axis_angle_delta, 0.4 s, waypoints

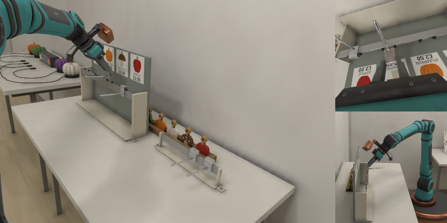R 753 302 1023, 61 -21 -77, 32 95 0, 29. Camera -36 -448 1271, 81 45 -38, 50 -86 7

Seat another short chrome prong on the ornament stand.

position: 0.2 0.0 -1.7; rotation: -0.58 -0.82 0.00 0.5; gripper: 1.9
